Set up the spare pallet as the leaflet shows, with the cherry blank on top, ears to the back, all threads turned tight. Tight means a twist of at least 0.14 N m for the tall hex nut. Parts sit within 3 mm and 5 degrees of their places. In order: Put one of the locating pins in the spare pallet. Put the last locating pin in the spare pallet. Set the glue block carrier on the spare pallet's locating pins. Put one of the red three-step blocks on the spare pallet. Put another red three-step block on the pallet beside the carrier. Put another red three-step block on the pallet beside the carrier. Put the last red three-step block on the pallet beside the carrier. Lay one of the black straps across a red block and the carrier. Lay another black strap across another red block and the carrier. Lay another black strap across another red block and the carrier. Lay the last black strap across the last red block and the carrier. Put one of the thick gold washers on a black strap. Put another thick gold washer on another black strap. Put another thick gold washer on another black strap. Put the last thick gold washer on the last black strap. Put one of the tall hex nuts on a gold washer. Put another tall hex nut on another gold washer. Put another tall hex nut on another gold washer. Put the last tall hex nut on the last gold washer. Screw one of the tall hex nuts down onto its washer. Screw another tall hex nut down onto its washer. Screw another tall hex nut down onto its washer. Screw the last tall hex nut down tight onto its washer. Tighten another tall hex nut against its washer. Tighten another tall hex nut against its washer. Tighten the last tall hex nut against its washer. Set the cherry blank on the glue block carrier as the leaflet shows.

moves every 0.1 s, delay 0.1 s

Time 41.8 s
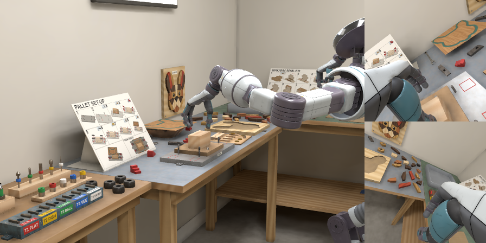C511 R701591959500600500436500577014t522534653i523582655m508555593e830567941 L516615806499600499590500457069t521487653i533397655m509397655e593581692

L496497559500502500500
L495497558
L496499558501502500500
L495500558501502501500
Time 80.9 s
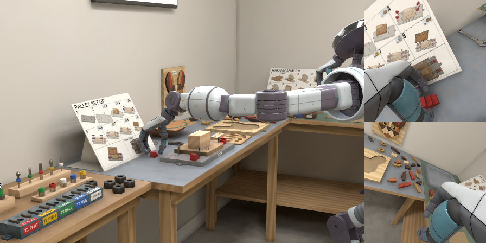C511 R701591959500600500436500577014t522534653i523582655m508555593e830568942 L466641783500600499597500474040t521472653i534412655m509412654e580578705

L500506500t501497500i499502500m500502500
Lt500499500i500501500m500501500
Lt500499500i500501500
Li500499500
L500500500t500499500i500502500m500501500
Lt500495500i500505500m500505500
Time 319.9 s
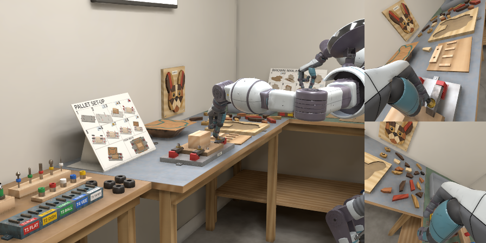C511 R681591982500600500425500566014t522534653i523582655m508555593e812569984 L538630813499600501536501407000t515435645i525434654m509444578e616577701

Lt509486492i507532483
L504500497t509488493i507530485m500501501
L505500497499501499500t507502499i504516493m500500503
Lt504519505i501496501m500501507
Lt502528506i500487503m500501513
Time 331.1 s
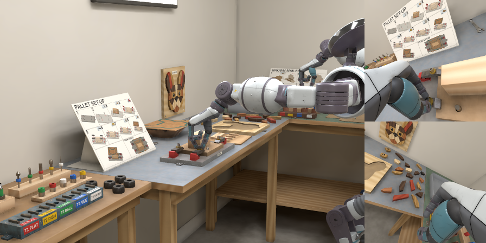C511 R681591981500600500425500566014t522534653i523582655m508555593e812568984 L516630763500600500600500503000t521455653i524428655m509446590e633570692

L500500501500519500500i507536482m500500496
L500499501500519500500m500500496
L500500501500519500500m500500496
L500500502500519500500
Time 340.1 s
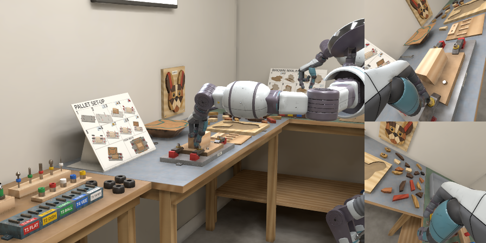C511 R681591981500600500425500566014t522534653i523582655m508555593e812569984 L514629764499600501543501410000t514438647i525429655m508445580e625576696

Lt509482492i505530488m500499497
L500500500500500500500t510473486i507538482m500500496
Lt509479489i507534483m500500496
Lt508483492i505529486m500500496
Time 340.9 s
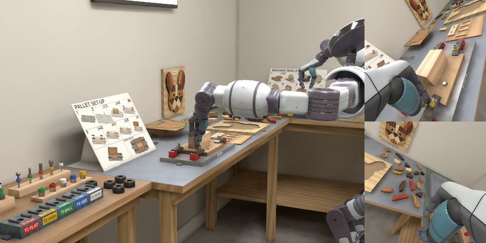C511 R681591981500600500425500566014t522534653i523582655m508555593e812569984 L515628764499600501543502410000t515440648i525432654m509445585e626576696

L500494497t507512502i501500499m500501504
L500493496500493500500t505522504i499490501m500500505
L499494496500485500500t504521504i498487502m500500508
L499496495500481499500m500500506
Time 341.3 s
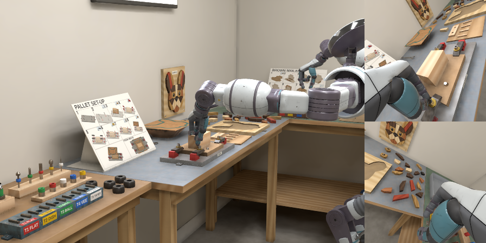C511 R681591981500600500425500566014t522534653i523582655m508555593e812569984 L515626763499600501546502411000t519451650i526430654m509446587e626576695

L499497495500480500500i500496500
L499499495500480500500t501501500i500500499
L499499495500481500500
L499500496500488500500e507498497
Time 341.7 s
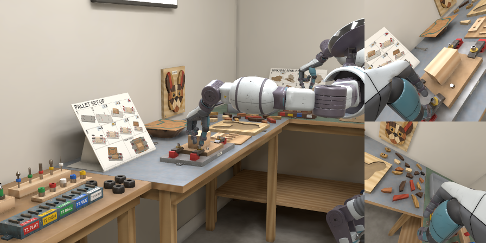C511 R681591981500600500425500566014t522534653i523582655m508555593e812569984 L514625761500600501569501427010t520464653i524420655m509446593e631573693

L500500499500495500500i499500500
Lt500499501i499501500
hold
hold
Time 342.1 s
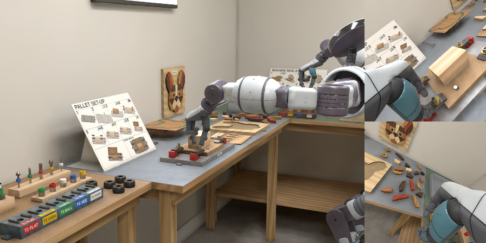C511 R681591981500600500425500566014t522534653i523582655m508555593e812569984 L514625761500600501577500436010t521463653i524421655m509446593e633572692

hold
L500500499
L500501499
hold
hold
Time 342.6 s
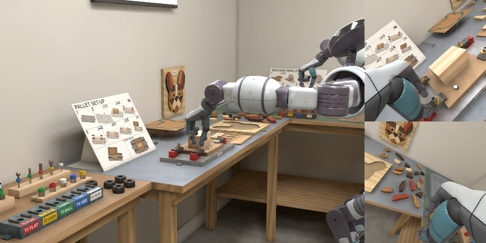C511 R681591981500600500425500566014t522534653i523582655m508555593e812569984 L514625760500600501576500436008t521462654i523422655m509446593e633572692

hold
L501500502500494500500
L502500503500488500500
L503499504500486500500
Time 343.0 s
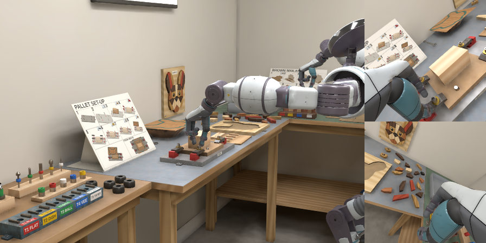C511 R681591981500600500425500566014t522534653i523582655m508555593e812569984 L514625761500600501580500440008t521462654i523422655m509446593e633571692

L503500504500488500500
L503502505
L503506505
L502508504
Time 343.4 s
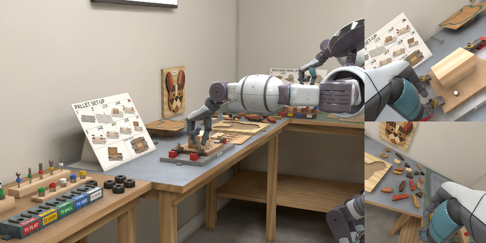C511 R681591981500600500425500566014t522534653i523582655m508555593e812569984 L516625763500600501587500451008t521462654i523422655m509446593e635569692

L501510503
L501508502
L500506501
hold
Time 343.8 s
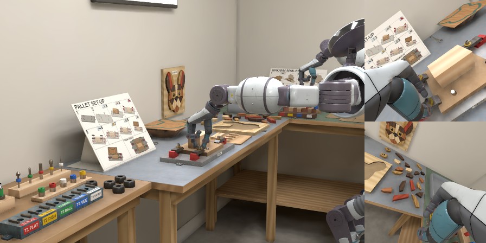C511 R681591981500600500425500566014t522534653i523582655m508555593e812569984 L516629764500600501587500451008t521462654i523422655m509446593e635569692

hold
hold
Lt500495500i500503500
Lt500494500i500505500
Lt500494500
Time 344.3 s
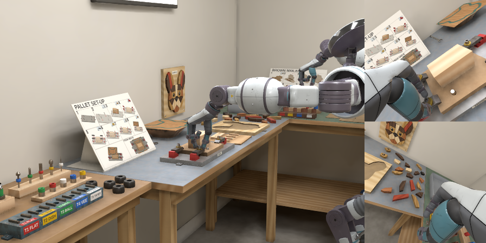C511 R681591981500600500425500566014t522534653i523582655m508555593e812569984 L516629764500600501587500451005t521460654i523423655m509446593e635569692

Lt500494500i500505500
Lt500498500i500501500
Lt501486495i502514495m500500498
Lt503472488i505527488m500501496
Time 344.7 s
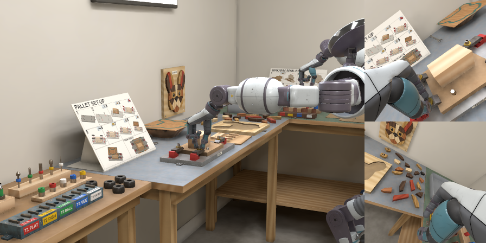C511 R681591981500600500425500566014t522534653i523582655m508555593e812569984 L516629764500600501587500451000t521456654i524426655m509446593e635569692

Lt505463482i507536482
L500500500500507500500m500500496
L500500500500515501500m500500496e496509501
L500500500500519500500m500500496
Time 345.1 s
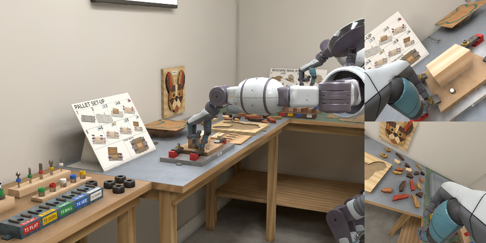C511 R681591981500600500425500566014t522534653i523582655m508555593e812569984 L516629764500600501585500448000t521454653i524428654m509446589e635569692

L500500500500520500500m500500496
L500500501500520500500
L500500501499519500500t501465484m500500496
L500500501499514499500
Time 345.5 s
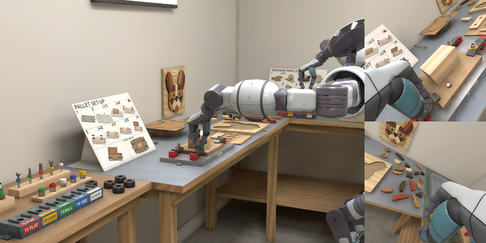C511 R681591981500600500425500566014t522534653i523582655m508555593e812569984 L516629763499600501566501425000t526454653i524427655m509446583e632573692

L501500501500509499500m500500497
L502500501500506499500t498465483m500499498
L502500501500505500500
L501499500500498500500i507536482m500498498
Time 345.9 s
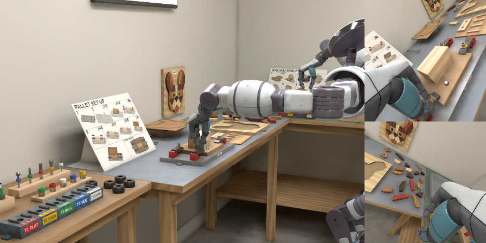C511 R681591981500600500425500566014t522534653i523582655m508555593e812569984 L515629763499600500556501417000t526454653i524427655m509445580e629574694

hold
L501499501
Lt497465484i507537482
hold
L500500500500500500500
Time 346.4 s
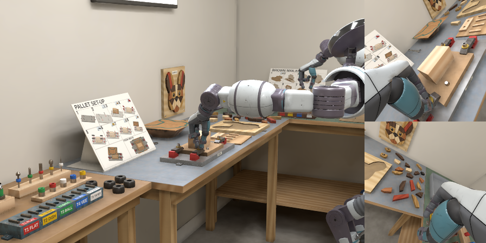C511 R681591981500600500425500566014t522534653i523582655m508555593e812569984 L515629763499600501558501419000t526454653i524427655m509444578e630574694

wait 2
Lt496465483i507537481
Lt497478492i504524491
L501500501500501500500t500496499i501504499
Lt501500500i500499500
Lt501500500
L500500500t500500499
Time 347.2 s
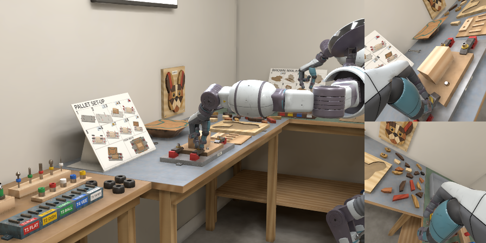C511 R681591981500600500425500566014t522534653i523582655m508555593e812569984 L516629763499600501558501419001t526456653i524425655m509444578e630574693

Lt500501499i500500499
L500497500t500504499i500497499
L500489500t498506500i500495500m500500502
L498481501500495500500t497505500m500502509
L493478503500486500500t497503500i500499500m500504508
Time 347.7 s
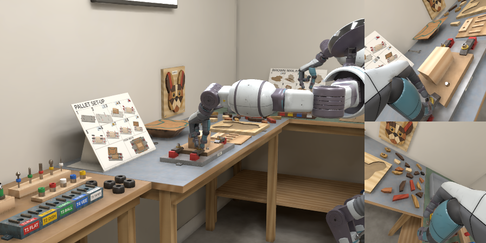C511 R681591981500600500425500566014t522534653i523582655m508555593e812569984 L516629763499600501558501419005t526459653i524423654m509444578e630573694

L487480505500478499500i500501500m500500506
L483485507500472499500t498500500m500499505
L480490508500469500500m500499506e489494506
L478494509499467501500m500501504e485497508
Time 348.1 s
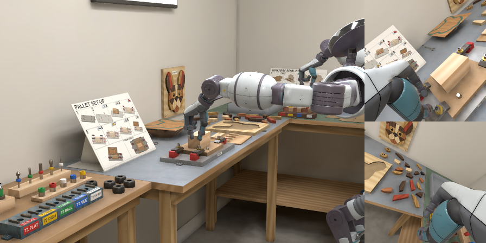C511 R681591981500600500425500566014t522534653i523582655m508555593e812569984 L511619765500600501578500438009t522463653i524421655m509446588e629570694

L477497509499467501500m500500503e481499510
L477501509500467501500e478501512
L477504509500469501500
L479509508499472500500
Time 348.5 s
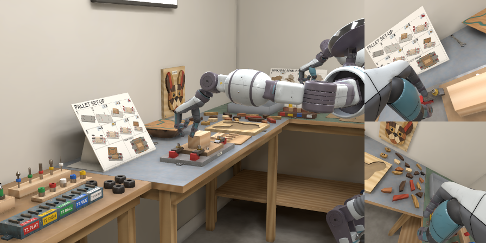C511 R681591981500600500425500566014t522534653i523582655m508555593e812568984 L503618768500600500597500474009t521463653i524421655m509446592e621570698

L483511506499478500500
L490514503499487500500
L496512501499495501500
hold
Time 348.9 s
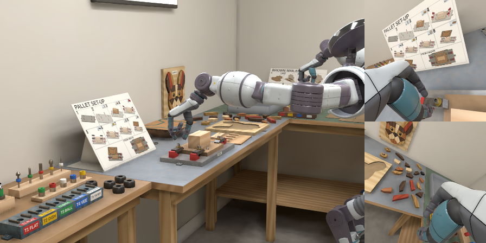C511 R681591981500600500425500566014t522534653i523582655m508555593e812569984 L495622771501600500599499511009t521463653i524421655m509446593e612572704

hold
L500500500500500500500
hold
hold
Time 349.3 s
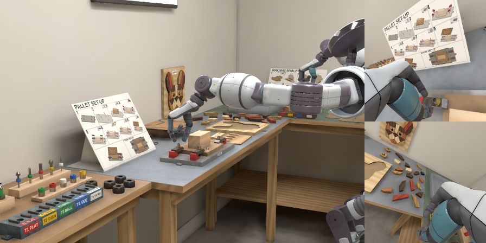C511 R681591981500600500425500566014t522534653i523582655m508555593e812569984 L495624771500600500599500512009t521463653i524421655m509446593e612572704

hold
L500500501
hold
L499501501
hold
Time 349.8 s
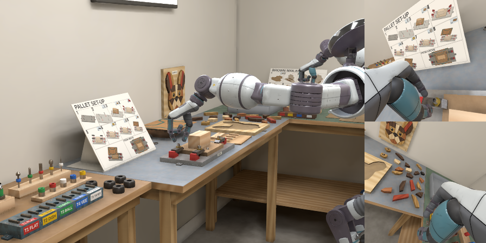C511 R681591981500600500425500566014t522534653i523582655m508555593e812569984 L494624771500600500599500512009t521463653i524421655m509446593e612572704

hold
L500503504
L499506509
L499510509
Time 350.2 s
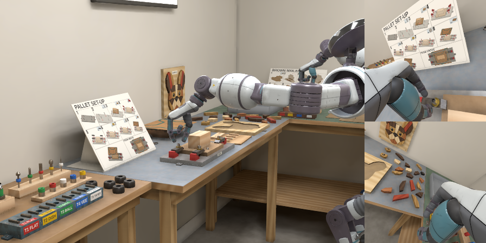C511 R681591981500600500425500566014t522534653i523582655m508555593e812569984 L494625772500600500599500512009t521463653i524421655m509446593e612572704

L499511505
L499510502
L500507501
hold
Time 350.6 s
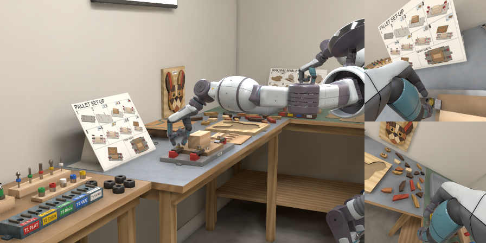C511 R681591981500600500425500566014t522534653i523582655m508555593e812569984 L494629774500600500599500512009t521463653i524421655m509446593e610572705

L500501500
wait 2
Li500501500
Lt500497500i500504500
Li500504500
Li500505500
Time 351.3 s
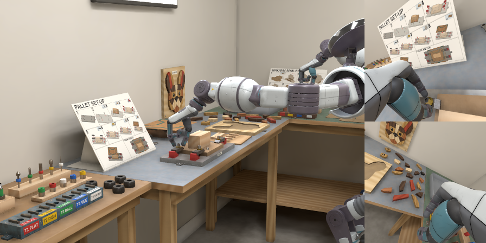C511 R681591981500600500425500566014t522534653i523582655m508555593e812569984 L494629774500600500599500512009t521463653i524422655m509446593e610572705

Lt500497500i501505500
Li501505500
Lt500497501i500499500
L501500500500501500500t500497501
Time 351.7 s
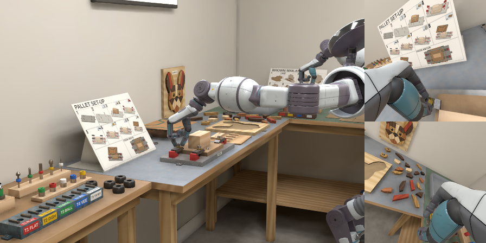C511 R681591981500600500425500566014t522534653i523582655m508555593e812569984 L494629774500600500599500512002t522458653i524427655m509446593e610572705

L500500500500507500500t500496500
L500501500500514500500t500494498i501509498m500500499
L499501500500519500500t502481493i504523492m500500497
L499500499500520500500t504468486i507534485m500501496
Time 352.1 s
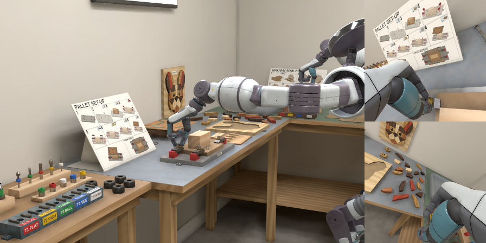C511 R681591981500600500425500566014t522534653i523582655m508555593e812569984 L494629775500600500600500502000t522456653i524426655m509446593e611572705

L499500500500519500500t504465484i507537482m500500496
L500500500501519500500t504464483m500500496e504502497
L500500500501517500500m500500496
L500500500501515500500m500500496
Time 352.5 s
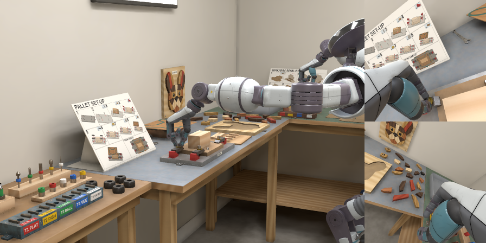C511 R681591981500600500425500566014t522534653i523582655m508555593e812569984 L494630774500600499597500475000t522455653i524428655m509446588e613571703

L500500500500514500500m500500496
L499500500500513500500
L500500500500513499500i507537482m500500496
L500500501500513499500
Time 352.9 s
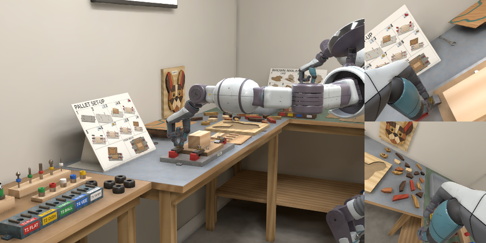C511 R681591981500600500425500566014t522534653i523582655m508555593e812569984 L493629774499600500590500456000t523454653i524428655m509446583e613572703

L500500501500514499500
L500500501500513500500t502465484m500499498
L500500501500510500500
L500500501500506500500
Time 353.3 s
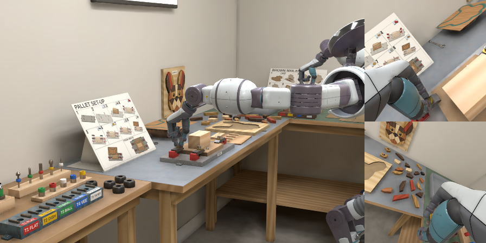C511 R681591981500600500425500566014t522534653i523582655m508555593e812569984 L493629774500600500580500440000t523454653i524428655m509445580e612573704

L500500501500504499500
L500500501500503499500
L500500501500503500500
L500500501500503500500
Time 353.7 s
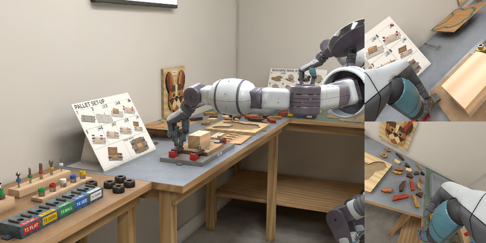C511 R681591981500600500425500566014t522534653i523582655m508555593e812569984 L493629774500600500576500434000t523455653i524428655m509445579e611573705

hold
L500500500500500500500
hold
hold
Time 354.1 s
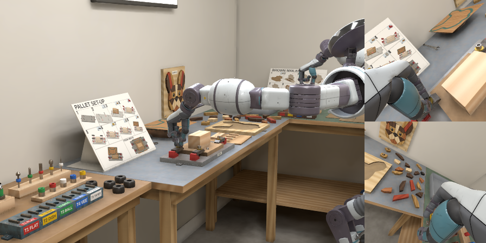C511 R681591981500600500425500566014t522534653i523582655m508555593e812569984 L493629774500600500574500433000t524455653i524428655m509445579e611573705

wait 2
Lt500473489i505529487
Lt500491497i502510497
Lt500501500i499500500
Li499500500
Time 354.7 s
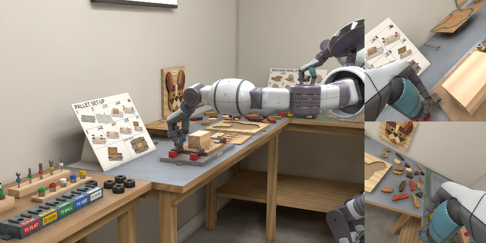C511 R681591981500600500425500566014t522534653i523582655m508555593e812569984 L493629774499600500574501433000t524456653i525427655m509445579e611573705

Li500499500
L500499500t500500499i500499500
L500494500500499500500t500502499i499498499
L500488500500497500500t499506500i498495499m500501503
L500487499500489500500t498506500i499495499m500500505
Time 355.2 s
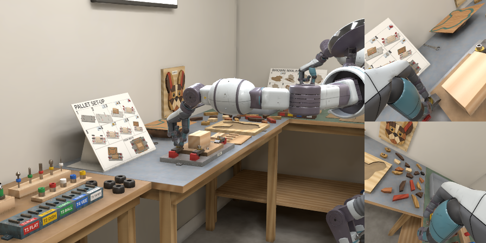C511 R681591981500600500425500566014t522534653i523582655m508555593e812569984 L493629775500600500575500433003t524458653i524425655m509445579e611573705

L500490498500480500500t499503501i500497500m500503507
L499492497500475500500t499501500m500500508
L499495496500476500500t499499500i500501500
L499499496500483501500i500501500m500499505
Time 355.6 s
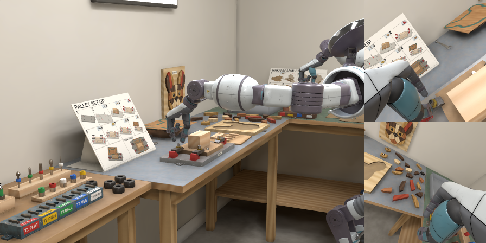C511 R681591981500600500425500566014t522534653i523582655m508555593e812569984 L493624774500600500586500449009t522463653i523421655m509447585e613571703

L499504497500491501500
L499504499500497500500m499500503
hold
L500500500
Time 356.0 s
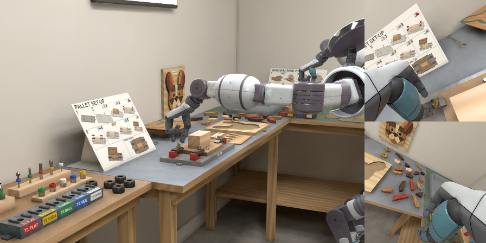C511 R681591981500600500425500566014t522534653i523582655m508555593e812569984 L493624773499600500595501468008t521462653i523421655m509446591e614570703

Lm500500501
hold
hold
L501503502500505500500
L502506505500511500500
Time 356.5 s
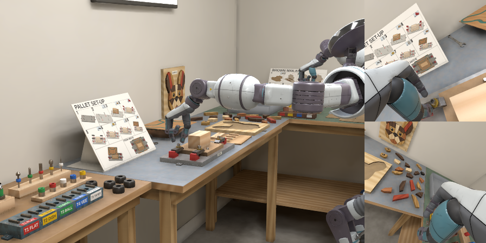C511 R681591981500600500425500566014t522534653i523582655m508555593e812569984 L493625773500600500595500468008t521462653i524421655m508446593e614570703

L502509505500510500500
L501510504500506500500
L501508502500503500500
L500506501
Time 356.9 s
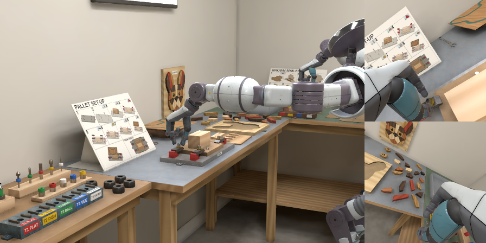C511 R681591981500600500425500566014t522534653i523582655m508555593e812569984 L493628774499600500590501457008t521462653i524421655m508446593e613570703

hold
L500501500
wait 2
Lt500497500i500503500
L500500500500501500500t500496500i500504500
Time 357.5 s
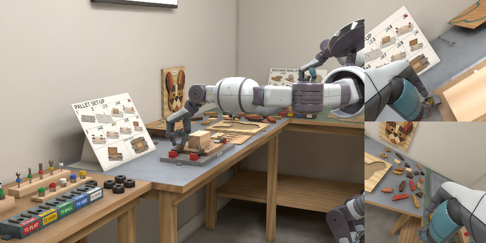C511 R681591981500600500425500566014t522534653i523582655m508555593e812569984 L493629774499600500590500456008t521462653i524421655m508446593e613571703

Lt500496500i500505500
L500500500500500500500t500496500i501505500
Lt500497500i501505500
Lt500496500i500500499
